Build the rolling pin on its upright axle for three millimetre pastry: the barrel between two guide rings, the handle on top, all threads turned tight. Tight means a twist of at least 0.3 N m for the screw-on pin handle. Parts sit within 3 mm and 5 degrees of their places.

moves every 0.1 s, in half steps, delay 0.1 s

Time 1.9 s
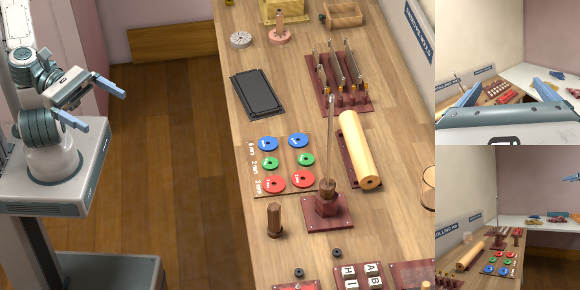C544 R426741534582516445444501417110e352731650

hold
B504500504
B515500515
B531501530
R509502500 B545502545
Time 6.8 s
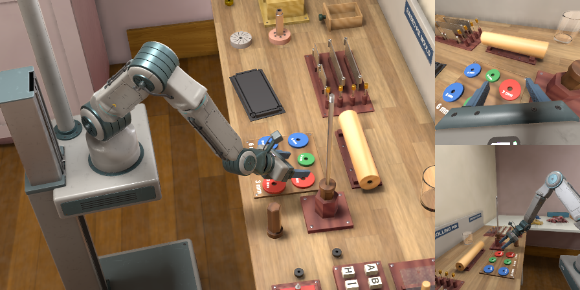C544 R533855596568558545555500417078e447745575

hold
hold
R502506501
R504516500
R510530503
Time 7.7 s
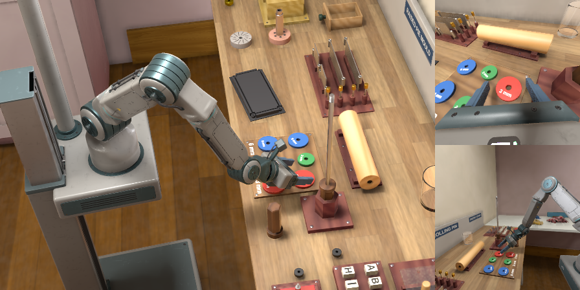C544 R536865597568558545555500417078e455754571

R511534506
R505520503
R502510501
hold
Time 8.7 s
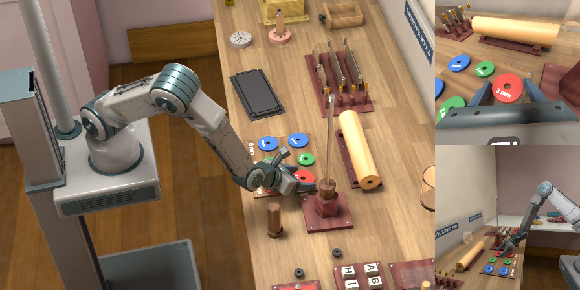C544 R538871598568558545555500417065e459758570

hold
hold
R500498500
R500494500
R498482499
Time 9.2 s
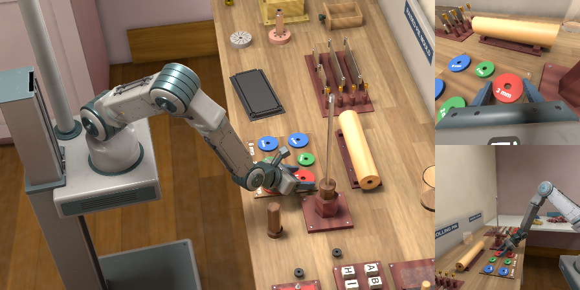C544 R538870598568558545555500417065e459757570

R497468496500502500500
R498448490500504500500
R498430483500506500500
R495412475500508500500e442442523
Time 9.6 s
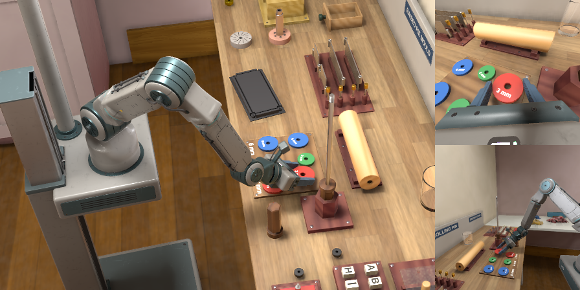C544 R538862597569558544554500416065e453750573

R493402471500510500500e434438530
R493396467500510500500
R494394465500510500500
R493394462500508500500
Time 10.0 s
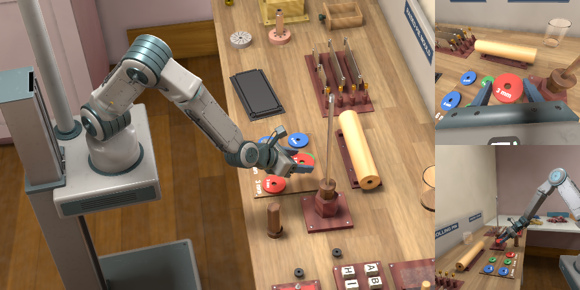C544 R536842591572558539548500412065e439737581

R491394461500506500500
R490394460500504500500
R490394459500504500500
R490394459
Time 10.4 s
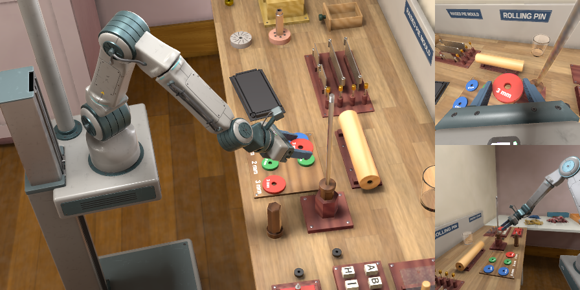C544 R534819583573558536544500410065e428729591

R492394460500504500500
R494396460
R497396464501504498500
R502396462
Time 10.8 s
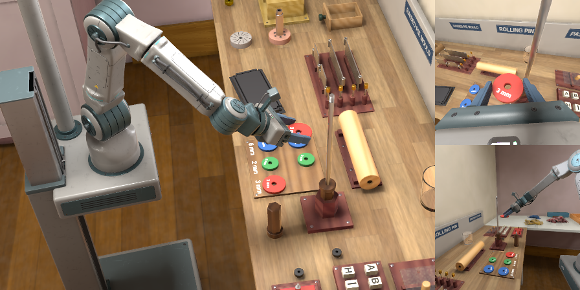C544 R533797574574558534542500409065e421726597

R508396464500502500500
R514398465
R520402467
R520416472
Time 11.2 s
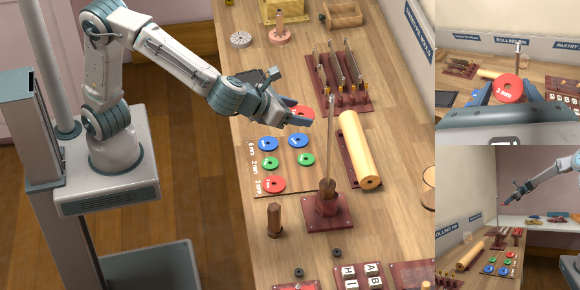C544 R535776567574558533541500409065e421726597

R519434478
R512454486
R507470490
R505486496
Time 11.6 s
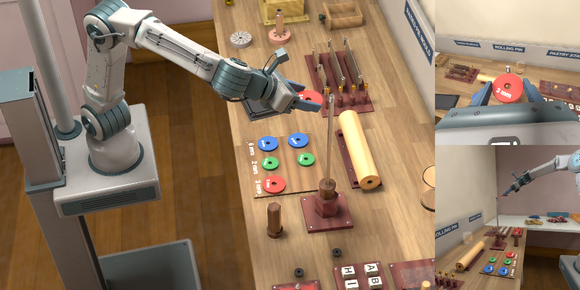C544 R538763563574558533541500409065e423727595

hold
hold
hold
R509500505
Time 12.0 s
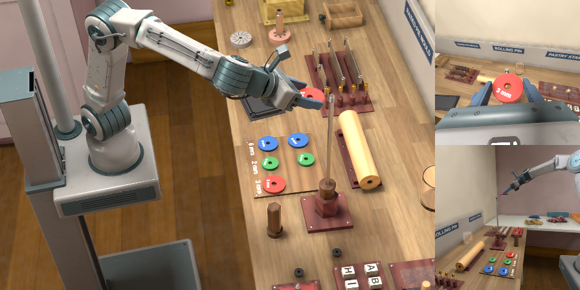C544 R538762562575558533541500409065e424727595

R522500510
R540500519
R551500523
R550504525e525512486
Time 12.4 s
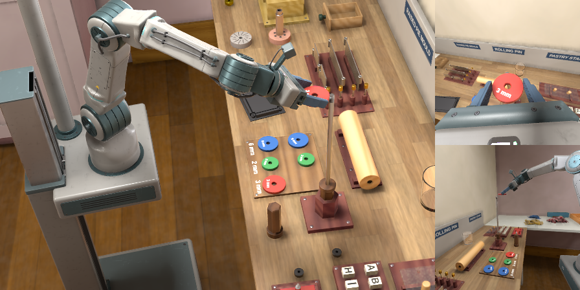C544 R544762565575558533541500409065e428729594

R542506518
R526508511
R511510506
R503512504
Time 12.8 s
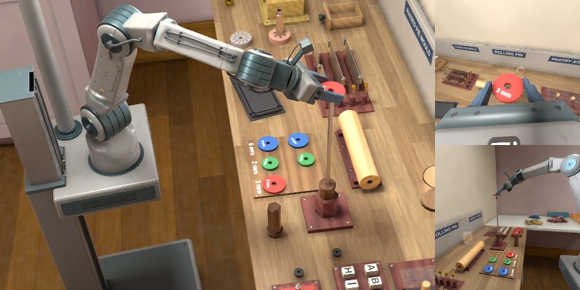C544 R552764568575558533541500409065e431730592

R500512500
R500510500
R500506500
R498502499
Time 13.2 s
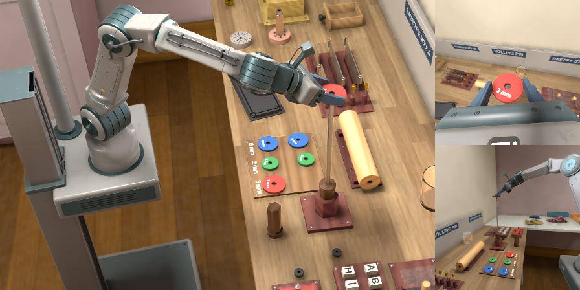C544 R552766568575558533541500409065e431730592

hold
hold
hold
R499510502
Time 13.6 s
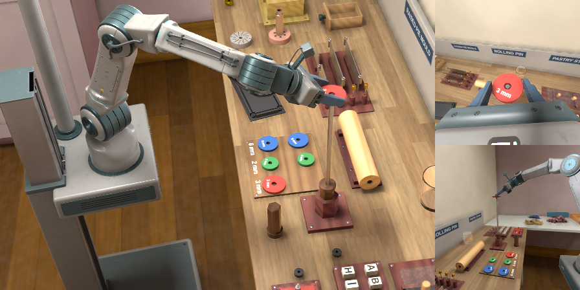C544 R552766568575558533541500409065e431730592

R499522502
R500542500
R501558498
R500576500
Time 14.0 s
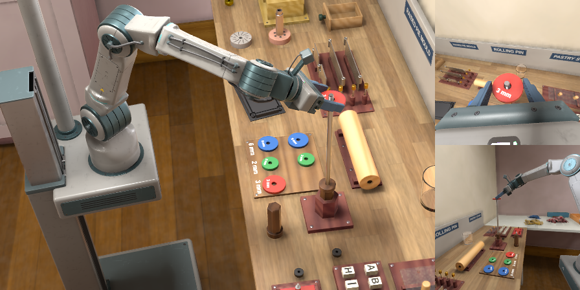C544 R552774568575558533541500409065e431731591

R500584500
R500588500
R500590500
R500590500
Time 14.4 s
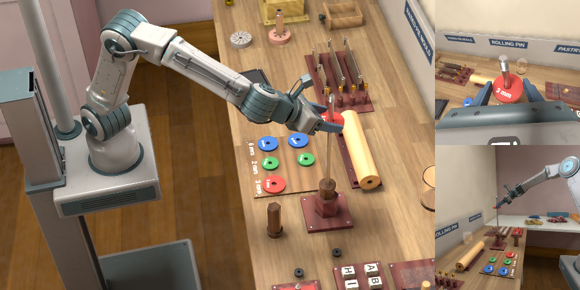C544 R552792568575558533541500409065e433732588

R500590500
R499590502
R497590501e515522463
R498590499
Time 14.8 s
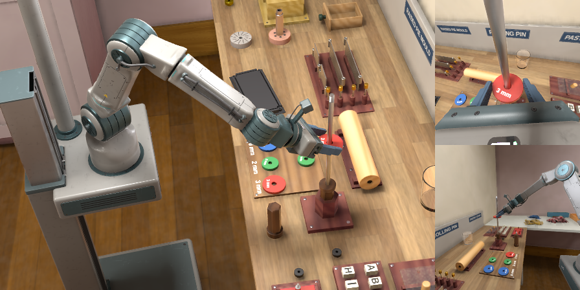C544 R552811569575558533541500409065e437736582

R500588500
R501588503
R499588502
R498580499
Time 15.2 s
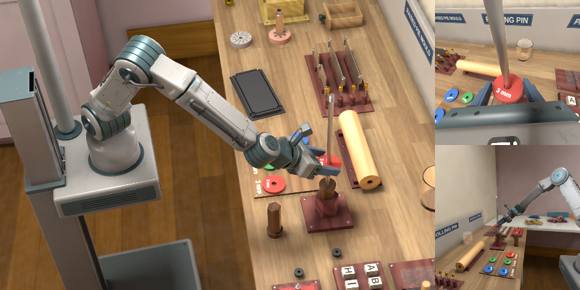C544 R552830569575558533541500409065e442743573

R498570499
R500550500
R500534500
R500520500
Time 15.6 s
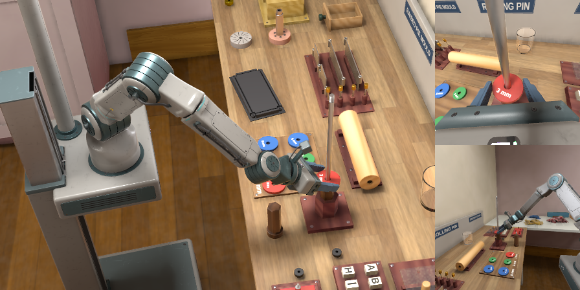C544 R552841568575558533540500409065e445748568

R500510500
hold
hold
R500508500500500500514
hold
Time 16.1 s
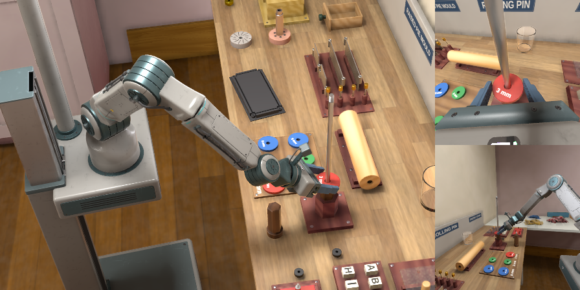C544 R551842568575557533541500409065e445749567

hold
hold
hold
hold
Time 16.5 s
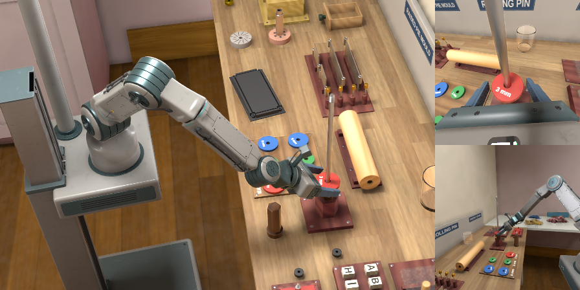C544 R551843568575557533541500409079e445749566

R500498500
R497496501
R490496497
R481496492
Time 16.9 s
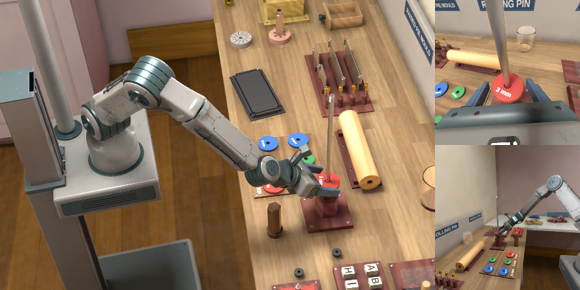C544 R551842568575557533541500409079e444749567

R473494488499500502500
R464492487
R456492492494496503500
R453490500490492506500
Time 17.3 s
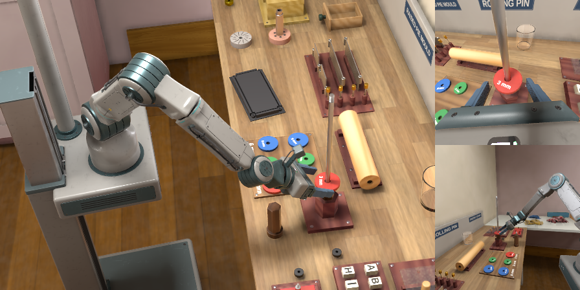C544 R545841566574558533541500409079e440745568

R458488511486490509500
R463486526481486510500
R468484538476482515500
R474482545473480517500
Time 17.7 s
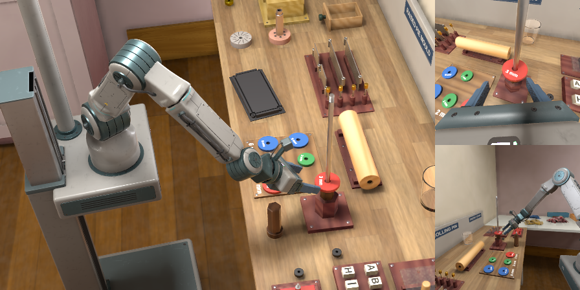C544 R536839569568567532549492413079e437738577

R482486547473478517500
R489490546473478517500
R500496543471480516500
R510502541471480516500
